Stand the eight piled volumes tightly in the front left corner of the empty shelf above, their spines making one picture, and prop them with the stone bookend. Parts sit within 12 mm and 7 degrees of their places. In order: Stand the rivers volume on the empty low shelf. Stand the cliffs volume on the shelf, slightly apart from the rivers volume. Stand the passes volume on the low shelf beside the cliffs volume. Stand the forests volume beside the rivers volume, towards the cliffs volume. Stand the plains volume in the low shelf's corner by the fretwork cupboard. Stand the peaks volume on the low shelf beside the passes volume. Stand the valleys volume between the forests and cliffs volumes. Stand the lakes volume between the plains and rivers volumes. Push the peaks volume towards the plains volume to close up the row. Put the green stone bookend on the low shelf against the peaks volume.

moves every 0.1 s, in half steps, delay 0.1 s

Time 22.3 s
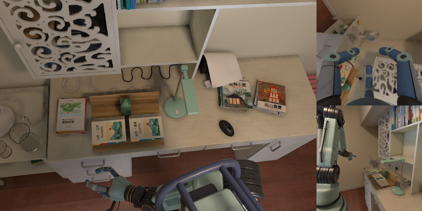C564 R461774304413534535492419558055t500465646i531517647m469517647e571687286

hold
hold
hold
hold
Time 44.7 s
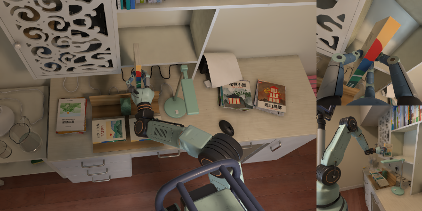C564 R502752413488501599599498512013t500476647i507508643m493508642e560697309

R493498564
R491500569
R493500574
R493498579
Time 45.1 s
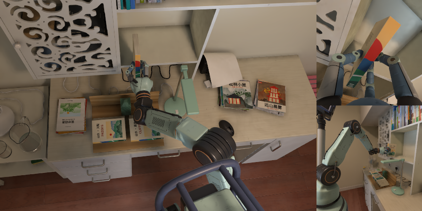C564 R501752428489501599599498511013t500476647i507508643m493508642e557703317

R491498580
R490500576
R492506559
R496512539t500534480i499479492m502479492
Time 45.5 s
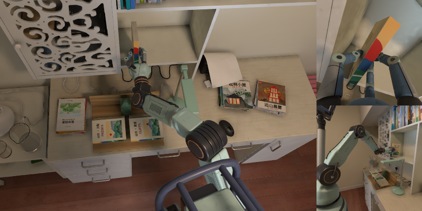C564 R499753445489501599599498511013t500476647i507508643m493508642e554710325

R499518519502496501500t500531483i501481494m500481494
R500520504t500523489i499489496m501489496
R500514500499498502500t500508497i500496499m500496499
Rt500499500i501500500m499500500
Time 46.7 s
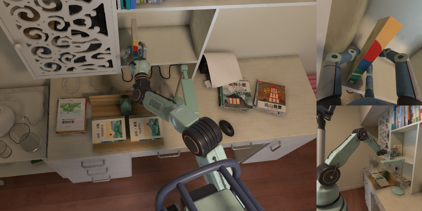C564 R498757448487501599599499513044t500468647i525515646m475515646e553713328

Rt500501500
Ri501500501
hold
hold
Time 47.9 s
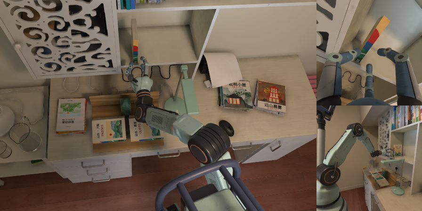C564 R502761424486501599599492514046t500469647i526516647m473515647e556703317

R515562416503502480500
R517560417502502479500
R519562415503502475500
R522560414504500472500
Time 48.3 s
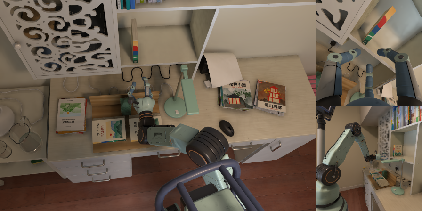C564 R505774406487501599596477513046t500469647i526516647m473515647e552704314

R523560412505500470500
R521558412503502469500
R518558413503502471500
R516560414504502472500
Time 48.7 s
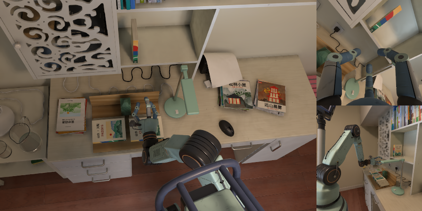C564 R509787387487501599589456512046t500469647i526516647m473515647e545707312

R509562416504502472500
R502564415504500472500
R501566415504500472500
R503566420504502474500
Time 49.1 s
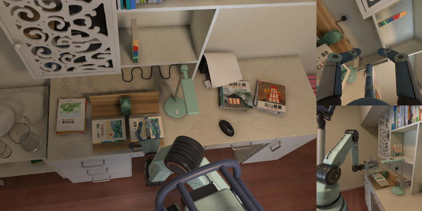C564 R511800369487500599578439510046t500469647i526516647m473515647e531716309

R510572429504502474500
R515580437504500474500
R520582452505500476500
R522580465503502480500
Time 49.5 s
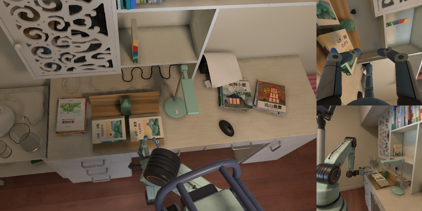C564 R513816354487500599565424508046t500469647i526516647m473515647e515734304

R514562480501502485500
R506540490500500489500
R501520496
hold
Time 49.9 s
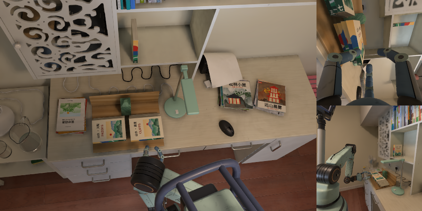C564 R516828350488500599557418507046t500469647i526516647m473515647e510745303

hold
hold
R500502504501500496500
R500506506502500490500
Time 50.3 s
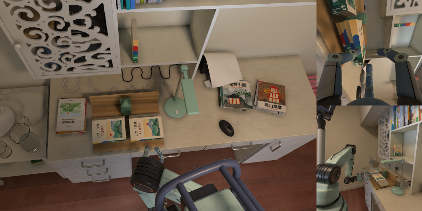C564 R516828350488500599557418507046t500469647i526516647m473515647e510745303

R498508510503500482500
R497512514503500475500
R498514516503502471500
R497516518503502469500
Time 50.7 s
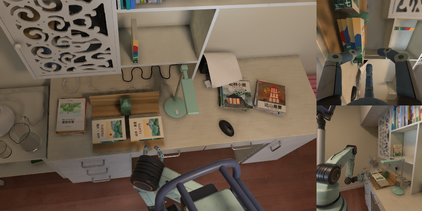C564 R516830353488499599544410505046t500469647i526516647m473515647e510747306

R495516518503500469500
R498516516502500467500
R500514517501500468500
R497514518503500469500
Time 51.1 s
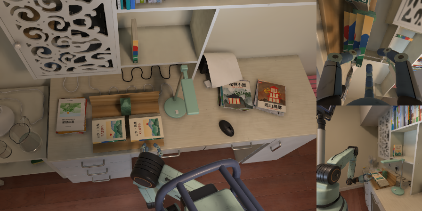C564 R515834356489500599521402502046t500469647i526516647m473515647e511750310

R497512518504500472500
R497510518503500475500
R497508525501500485500
R496506533500500494500t500501500i498499500m501500500
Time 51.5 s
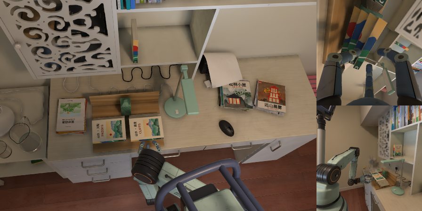C564 R514836361489500599501400500046t500469647i526516647m473515647e512752314

R495504535t500505499i494496498m506497499
R497500529t500501500i499499500m501500500
R498500516t500505499i493496498m506496498
Rt500500501i502501500m499500500
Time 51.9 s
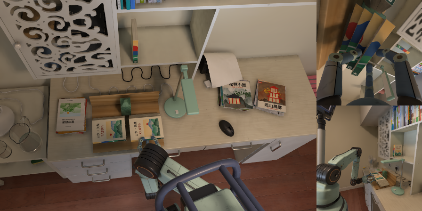C564 R514837367489499599500400499039t500471646i523513646m476514646e514752318

Ri502501500
Rt500504500i499499501m502499501
Rt500506498i493496498m506496498
Rt500515494i481489492m518490492
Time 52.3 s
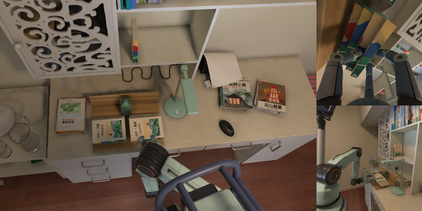C564 R514837367489500599500400500037t500474647i523513646m477513646e514752318

Rt500503499i496498499m503498499
Rt500507498i495496498m505496498
Rt500511496i496493497m504494498
R501500498t500511496i496493497m504493498
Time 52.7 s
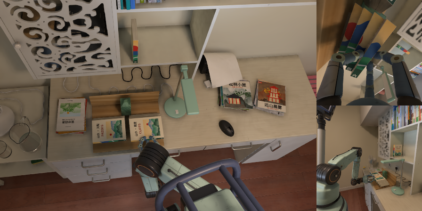C564 R514837368489500599500400500025t500477646i515511644m484511644e514752318

R502500488t500509497i498493498m502494499
R503500475t500507498i500494500m500495500
R503500469t500506498i502495500m498496500
R503500471t500504498i502497500m498497500
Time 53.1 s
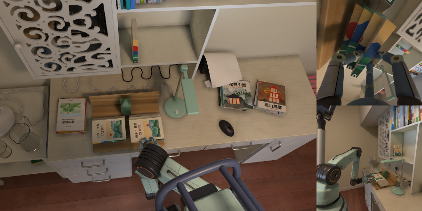C564 R514837364489500599500400500024t500477646i515511645m485510645e513752315

R502500484t500502499i500499499m500499499
Rt500499500i500501500m500501500
Rt500498500i502502500m498502500
Rt500496500i504503500m495503500
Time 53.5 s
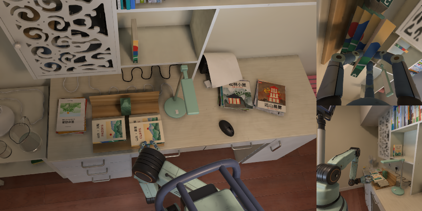C564 R514837361489500599500400500026t500475646i515512645m485511644e512753313

Rt500493500i510504501m490504501
Rt500495500i510503501
Ri508502502m493502502
hold
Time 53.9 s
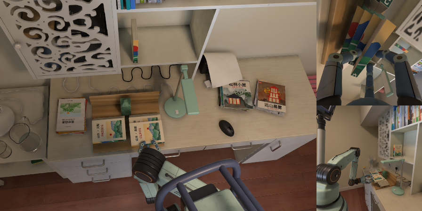C564 R514837361489500599500400500042t500469646i524515646m476515645e512753313

R498500510
R498500523
R497500529
R496500526
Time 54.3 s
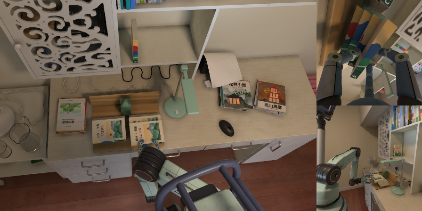C564 R514837363489500599500400500045t500469646i526516647m474515647e513752315

R499500515
hold
R500500500
Rt500506500i495497500m505497500
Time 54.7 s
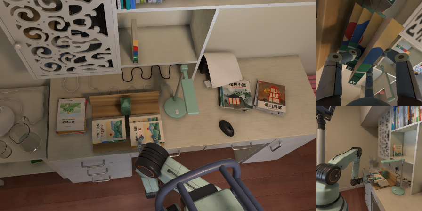C564 R514837367489500599500400500045t500469646i527516647m474515647e514752318

Rt500512500i490494500m510494500
Ri489493500m510494500
Rt500512500i489493500m511494500
Rt500506497i492495496m507495496
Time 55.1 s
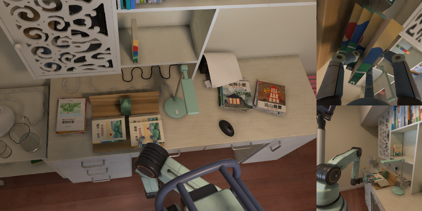C564 R514837367489500599500400500029t500477647i519512648m481511647e514752318

Rt500517490i481488486m519488487
Rt500527483i472481476m527482477
Rt500527484i477482481m523482481
Rt500531482i484481486m517481485
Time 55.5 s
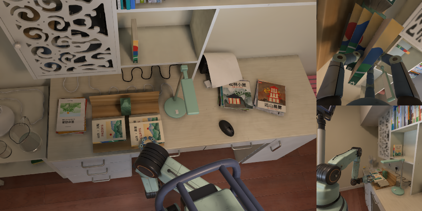C564 R514837367489500599500400500014t500478646i506510641m494510641e514752318

Rt500530483i487480488m514480487
Rt500529484
hold
Rt500529483i488479487m513479486
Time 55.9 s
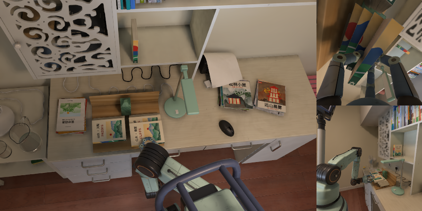C564 R514837367489500599500400500014t500478646i506510642m494510642e514752318

hold
Rt500530483i490478488m512478487
hold
Rt500530482i491478488m511478487
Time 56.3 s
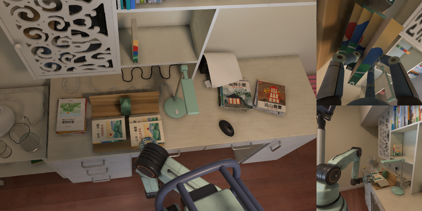C564 R514837367489500599500400500014t500478646i506510642m494509642e514752318

Ri492478488m510477487
R500494500
R501482498t500531482i493477489m508477488
R501464498
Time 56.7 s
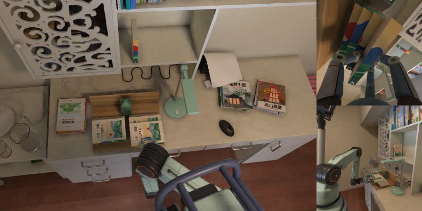C564 R514836367489500599500400500013t500477646i506508642m494508642e515750317

R499442502501500503500t500532481i494478490m507478489
R502428507501500509500t500530484i480484482m520484482
R502428516498500523500
R505436526496500533500
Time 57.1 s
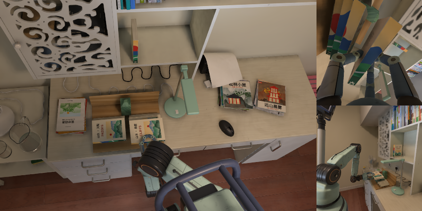C564 R514824368489500599505400501013t500477646i506508642m494508642e520736316

R504436534497500535500
R504438536497500535500
R505438538497502537500
R505438536497502537500
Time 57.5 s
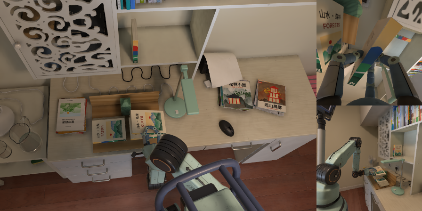C564 R515810375489501599531405504013t500477646i505509642m494509642e531722317

R505436538497500537500
R505438536497500537500
R505438536497500537500
R504438536497500535500
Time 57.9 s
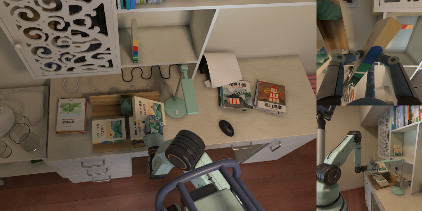C564 R516797383489501599556418507013t500477646i505509642m494509642e543711315

R504438536497500537500
R506442534497500537500
R505444532497500537500
R505444532497500537500i482482482m519482482
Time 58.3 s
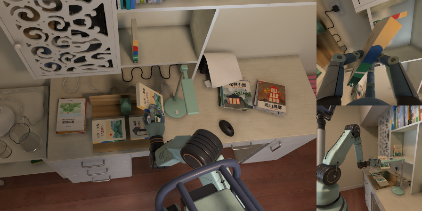C564 R517784391489501599577436510013t500477646i505509642m494509642e553702312

R506446530497500537500
R508448531497502537500
R507452526497500535500
R506450528497500535500
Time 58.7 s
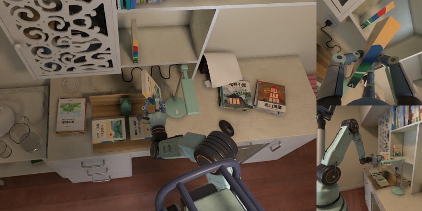C564 R519773397489502599591460511013t500477646i505509642m494509642e561697308

R509438533497500535500
R513430539496500533500
R517426541496500533500
R517432534497500529500
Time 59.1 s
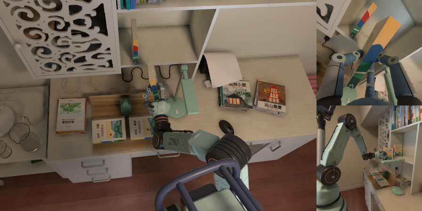C564 R521760405488502599598485512013t500477646i505509642m494509642e570692303

R513452522498500521500
R508474512499500513500i481483482
R502488505
R500496500
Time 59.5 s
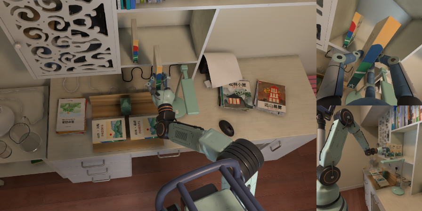C564 R523751409488502599599499512013t500477646i505509642m494509642e573690301

Rm519483482
hold
hold
hold
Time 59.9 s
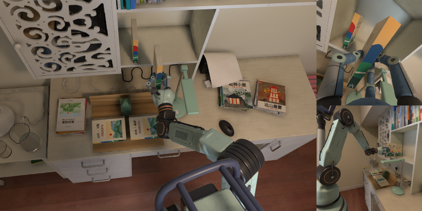C564 R523751409488502599599499512013t500477646i505509642m494509642e573690301

hold
hold
hold
R500500511
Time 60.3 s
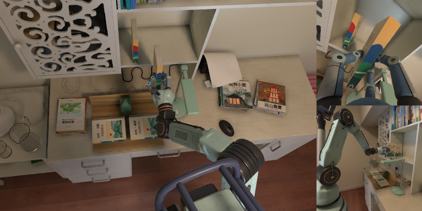C564 R523751409488502599599499512013t500477646i505509642m494509642e573690301

R498500521502498501500
R497500529501496503500
R496502533
R495500541
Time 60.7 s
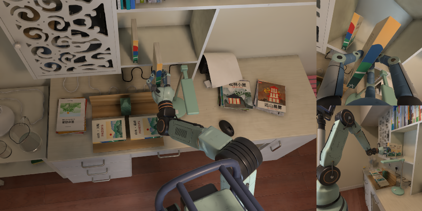C564 R523751414486502599599499514013t500477646i505509642m494509642e572692304

R494498549
R493498557
R494500562
R492500565
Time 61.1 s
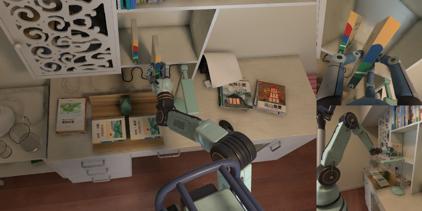C564 R521751426486502599599499514013t500477646i505509642m494509642e569695311

R493498570
R492498572
R494500573
R493502564
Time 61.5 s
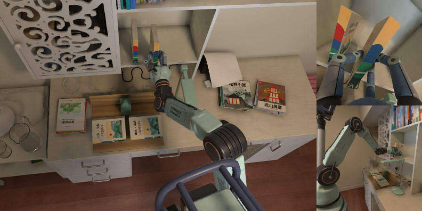C564 R520751439486502599599499514013t500477646i505509642m494509642e566700318

R493504551
R497510531
R499518513t500528485i483484484m518484484
R500520504502496501500t500526487i485485487m515485487
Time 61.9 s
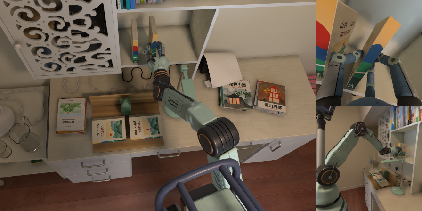C564 R519753451486502599599499514013t500477646i505509642m494509642e564706326

R500520500500496500500t500519491i489490491m511490491
R500516500t500507498i496496498m504496498
R499508502500498500500t500499500i501500500m499500500
R499502502t500497500i503501500m498501500
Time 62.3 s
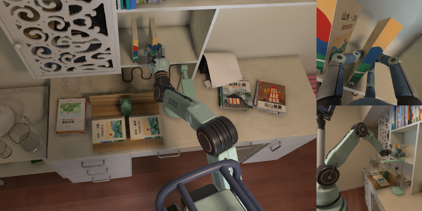C564 R518756451484502599599499516015t500477647i505510642m494510642e563707327

Rt500495499i504502500m496502500
Rt500491499i514505502m487505502
Rt500491500i516505504m484505504
Rt500498501i515503504m486504504
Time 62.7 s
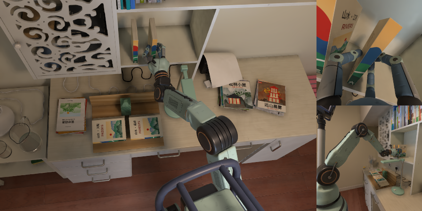C564 R519756451484502599599499516024t500471646i510512642m489512643e564707327

Rm491502502
Ri505500501
hold
hold
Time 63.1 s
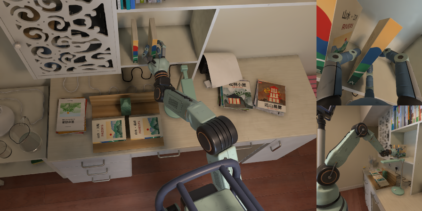C564 R518756451484502599599499516043t500469647i525515646m475515646e564707327

Rm499500501
hold
hold
R501500485
